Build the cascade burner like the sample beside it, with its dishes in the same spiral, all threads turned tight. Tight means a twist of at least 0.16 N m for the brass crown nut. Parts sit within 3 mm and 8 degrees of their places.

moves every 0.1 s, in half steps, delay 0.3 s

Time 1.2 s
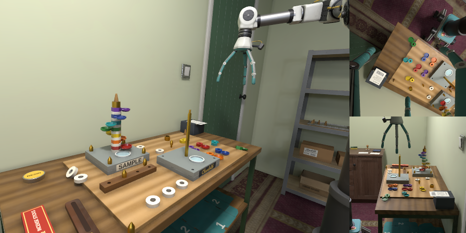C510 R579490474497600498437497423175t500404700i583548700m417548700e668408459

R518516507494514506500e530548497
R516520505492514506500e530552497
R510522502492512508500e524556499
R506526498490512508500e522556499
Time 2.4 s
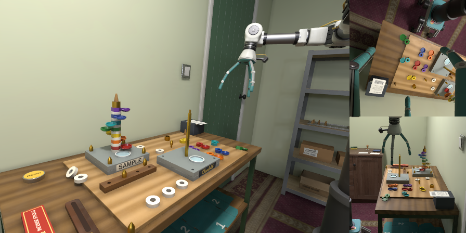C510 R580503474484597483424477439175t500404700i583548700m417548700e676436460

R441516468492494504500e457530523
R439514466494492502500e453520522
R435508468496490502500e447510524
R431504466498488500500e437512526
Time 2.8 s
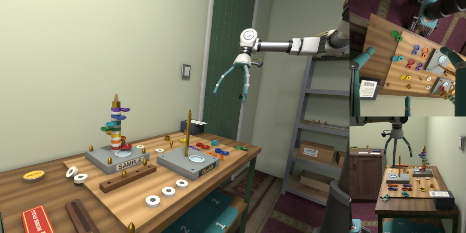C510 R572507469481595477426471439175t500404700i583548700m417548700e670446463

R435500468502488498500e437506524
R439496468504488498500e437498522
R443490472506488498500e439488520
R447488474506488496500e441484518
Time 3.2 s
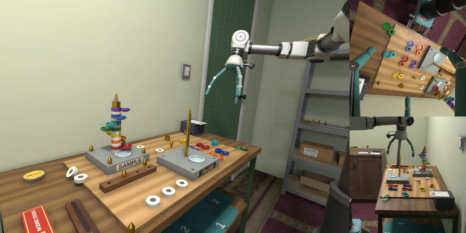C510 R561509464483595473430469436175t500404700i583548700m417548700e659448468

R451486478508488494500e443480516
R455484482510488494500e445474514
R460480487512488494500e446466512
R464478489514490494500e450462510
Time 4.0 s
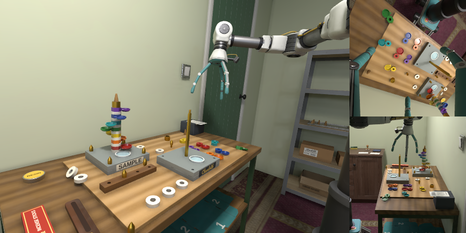C510 R544505458492598482439481423175t500404700i583548700m417548700e637440473

R484478503514496494500
R488478504514496494500
R490480504512498496500
R492482504510498496500e492434496
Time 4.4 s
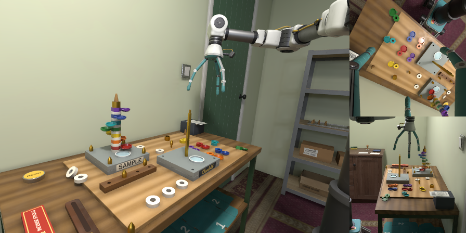C510 R540502459496599490441489420175t500404700i583548700m417548700e630436473

R496486504508498496500e492428494
R496484504508500498500
R498490500506500498500
hold
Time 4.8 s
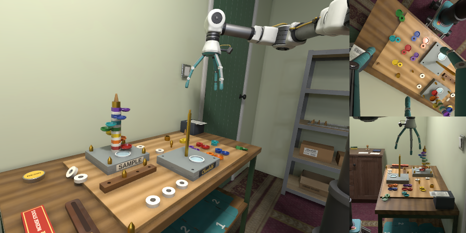C510 R538499461499600497443497418175t500404700i583548700m417548700e627428473

hold
hold
hold
hold
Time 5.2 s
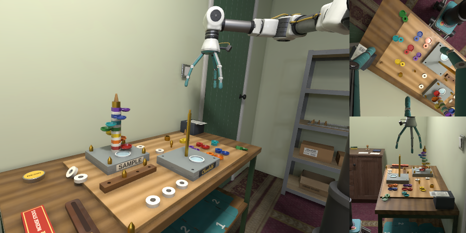C510 R538497462500600500443500418175t500404700i583548700m417548700e626425473

hold
R500496494
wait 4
R502500496
R502510496e504526502
R500522496e504546504
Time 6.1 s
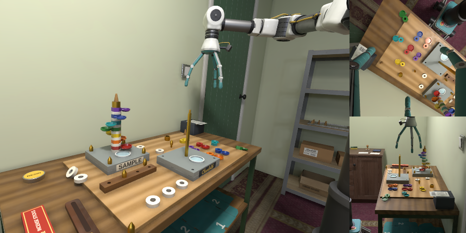C510 R538497461500600500443500418175t500404700i583548700m417548700e626425473

R500536496e502564504
R500546498e502572504
R502556498e502580504
R502566496e502586504
R500560498e502580504
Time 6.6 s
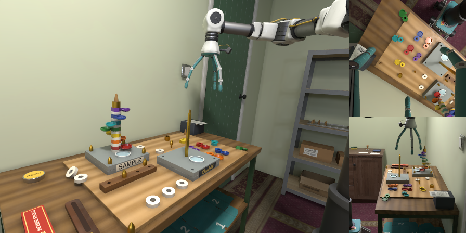C510 R538502461500600500443500418175t500404700i583548700m417548700e626434473

R500558496e500576504
R500552496500500500500e500572504
R500554496e500570504
R500546498e502560504
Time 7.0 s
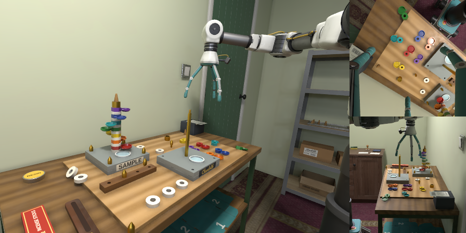C510 R538513461500600500443500418175t500404700i583548700m417548700e625449474

R500542498e502556504
R500542496e500558504
R500540496e500556504
R500538496e500550504
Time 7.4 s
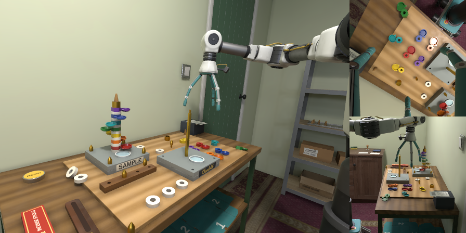C510 R538522461500600500443500418175t500404700i583548700m417548700e625460475

R500538498e502548506
R500544496e500558506
R500548498e500566506
R500544498e500562506
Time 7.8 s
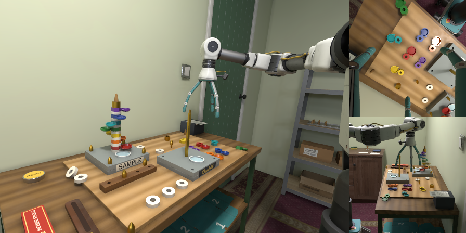C510 R538530461500600500443500418175t500404700i583548700m417548700e624469475

R502542498e500560506
R502542496e500558508
R500548496e498566508
R500548496e498568508
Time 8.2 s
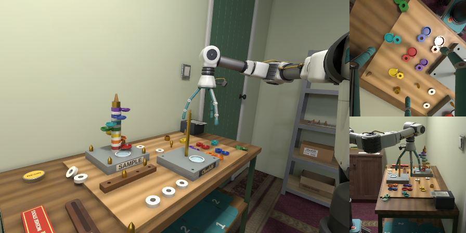C510 R538539461500600500443500418175t500404700i583548700m417548700e624480477

R500544498e498568508
R502538496e498566508
R500530496e496562510
R500518496e494550506
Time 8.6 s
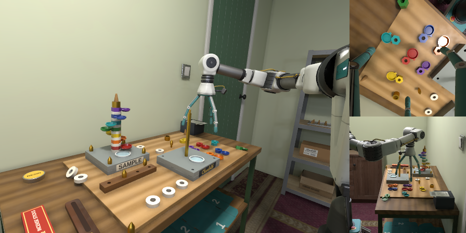C510 R538547461500600500443500418175t500404700i583548700m417548700e623491478

Re498532504
hold
hold
R500500498
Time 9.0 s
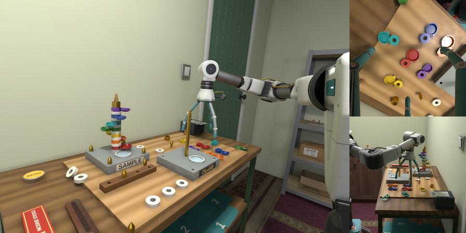C510 R538552461500600500443500418175t500404700i583548700m417548700e622500479

hold
hold
R498500496t500503500i497499500m503499500
R496500496t500509500i492496500m508496500
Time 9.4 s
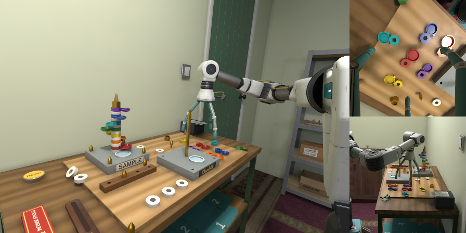C510 R538552461500600500443500418175t500404700i583548700m417548700e622501479

R492500496t500512500i490494500m510494500
R488500496t500511500i491494500m509494500
R484498493t500511500i491494500m509494500
R478498493t500511500i490495500m510495500
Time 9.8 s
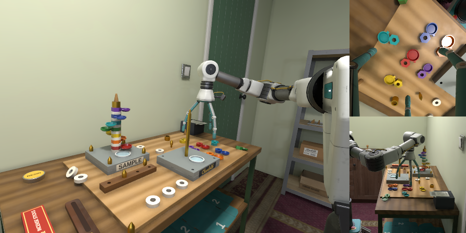C510 R537552461500600500443500418162t500413700i575544700m425544700e621501479

R474498491t500511500i490495500m510495500
R468500491t500511500i490495500m510495500
R462500489t500511500i491494500m509494500
R458500491t500511500i491494500m509494500
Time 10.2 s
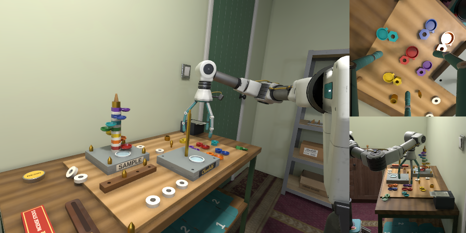C510 R534552460500600500443500418134t500427700i563537700m437537700e617501479

R456500488t500511500i490494500m510494500
R454500488t500511500i490494500m510494500
R454498488t500511500i490494500m510494500
R454500488t500512500i490494500m510494500
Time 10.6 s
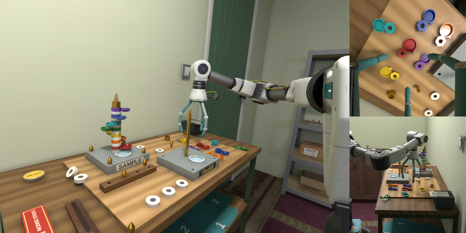C510 R527552459500600500443500418106t500441700i552530700m448530700e610501479

R454500486t500512500i490494500m510494500
R454502486t500512500i490494500m510494500
R454504486t500512500i489494500m511494500
R454506486t500512500i489494500m511494500
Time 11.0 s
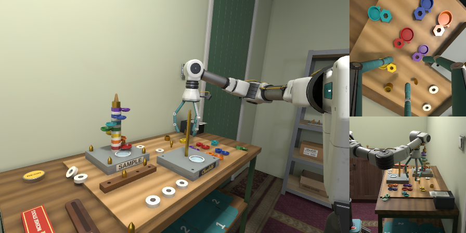C510 R518552457500600500443500418077t500456700i539522700m461522700e602502478

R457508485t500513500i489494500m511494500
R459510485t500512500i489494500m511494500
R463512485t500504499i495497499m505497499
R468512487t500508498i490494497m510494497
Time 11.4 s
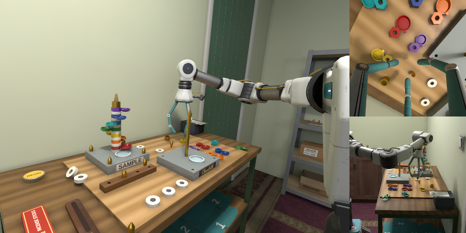C510 R510554455501600500443500418046t500472700i526515700m474515700e593502476

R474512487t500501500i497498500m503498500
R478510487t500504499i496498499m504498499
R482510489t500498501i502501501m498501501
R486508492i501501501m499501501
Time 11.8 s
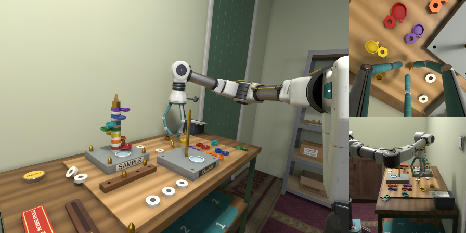C510 R504556453500600500443500418024t500481698i516509698m484509698e588503474

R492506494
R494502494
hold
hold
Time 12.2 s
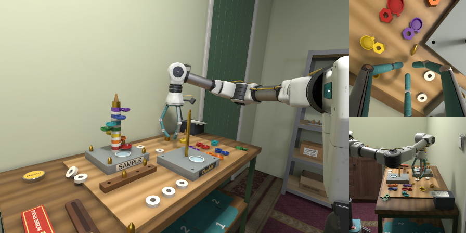C510 R501558452500600500443500418028t500480699i518510700m482510700e585504473

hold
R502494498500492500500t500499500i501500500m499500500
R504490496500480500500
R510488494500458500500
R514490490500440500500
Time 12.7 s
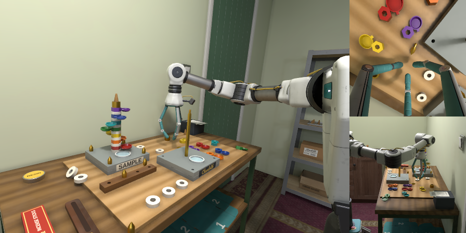C510 R501558451500600500443500418028t500480699i518510700m482510700e585504473

R518494489500426500500
R518498487500418500500
R516504489500416500500
R516506491500416500500
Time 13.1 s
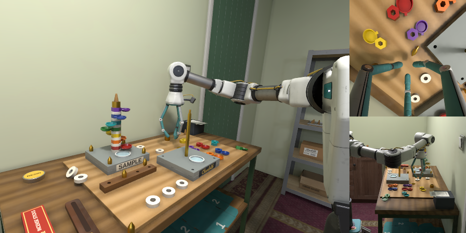C510 R503557451500600500467500406030t500479699i518510700m482510700e586503474

R514510490500416500500
R512510490500414500500
R512510490500414500500
R512510492500414500500
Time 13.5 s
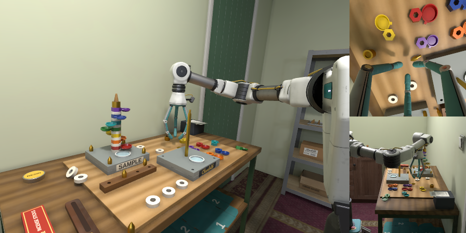C510 R505557449500600500517500402030t500479699i518510700m482510700e589503475

R512512492500418502500
R512514490500424502500
R510514492500440500500
R508510492500458500500
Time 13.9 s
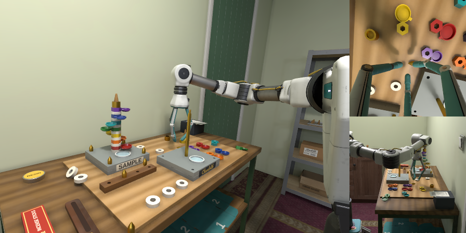C510 R508560448500600500565500424030t500479699i518510700m482510700e591504475

R506506494500478500500
hold
hold
R500498498
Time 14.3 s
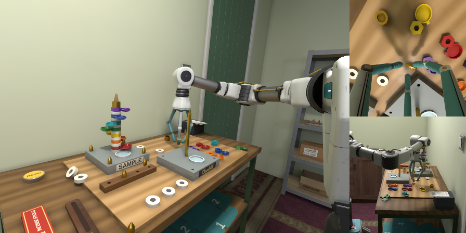C510 R509562447500600499587500451030t500479699i518510700m482510700e593505476

hold
hold
hold
Rt500497500i497498500m503498500
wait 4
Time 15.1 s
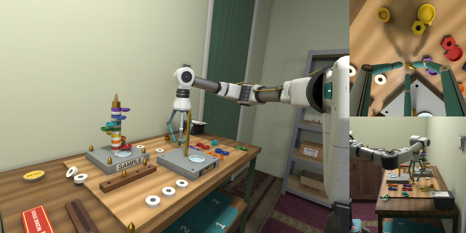C510 R510562447500600499588500452029t500477699i517510700m483510700e593505476

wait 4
R500502498
R500506498
R500512498502500500500e502498500
R500514496
R500514496
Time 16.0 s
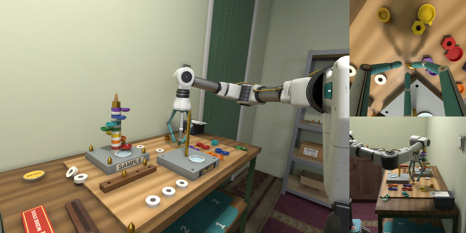C510 R509563447500600499588500452027t500476700i515509700m484509700e593505476

R500514496
R502514498
R502514498
R502512498
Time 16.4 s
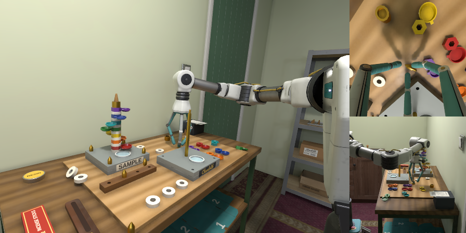C510 R509566447500600500588500452027t500476700i515509700m484509700e593505476

R500510498
R500506498
hold
hold
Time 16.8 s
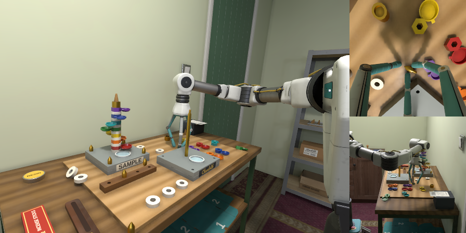C510 R510568447500600500588500452027t500476700i515509700m484509700e593506476

hold
Ri496498501m504498501
hold
Ri496498500m504498500
Ri494497499m506497499
Rm506497499
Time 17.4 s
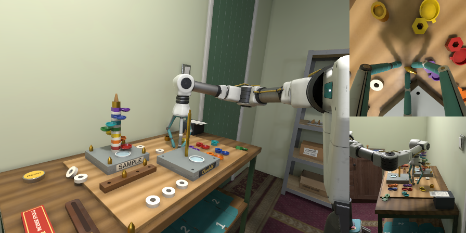C510 R510569447500600500588500452025t500476700i514508700m486508700e593506476

Rm507497498
Rm508497498
Rm509498497
Rm509499497
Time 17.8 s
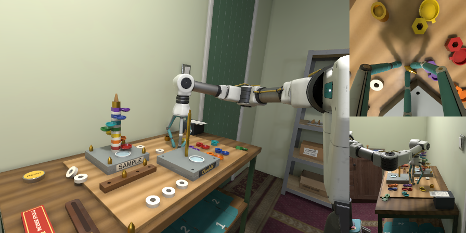C510 R510569447500600500588500452021t500476700i513507701m489505701e593506476

Ri495498499m509501497
Rm509501497
hold
R500500498
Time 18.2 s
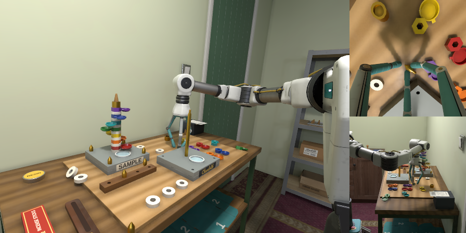C510 R510569447500600500588500452020t500476700i513507701m491504700e593506475

R500498498
R500488498
R500476498500506500500
R496472502500528500500
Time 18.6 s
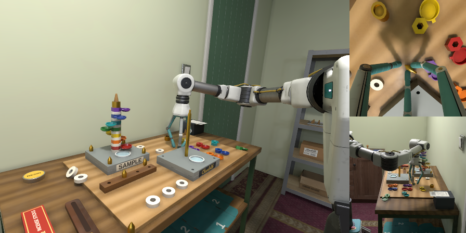C510 R510569447500600500588500452020t500476700i514507701m491505700e593506475

R494478504500550498500i493499498
R490488508500568498500m507499498
R488494508500576500500
R488496510500580500500
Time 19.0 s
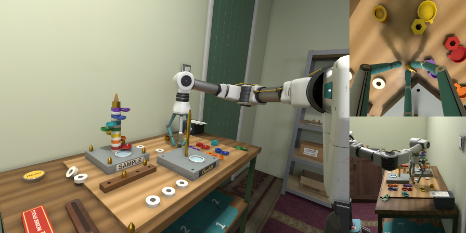C510 R509565448500600500583500444020t500476700i515506702m492505699e592505475

R490498510500582500500
R490498510500580500500
R490500510500576500500
R490502510502562500500
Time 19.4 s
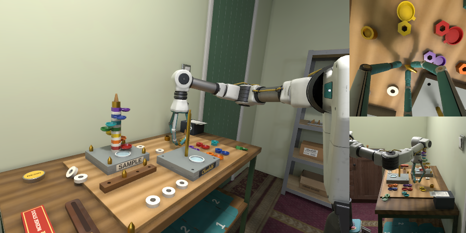C510 R507564450500600500549500413020t500476700i515506702m492505699e591506475

R492506508502546500500
R494514504500526500500
R498522500500512500500
R500520498
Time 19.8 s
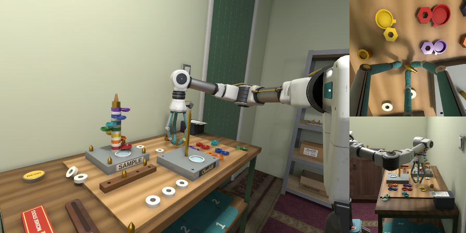C510 R505565452500600500508500400020t500476700i515506702m492505699e590507474

hold
hold
hold
Ri502504499m497502499
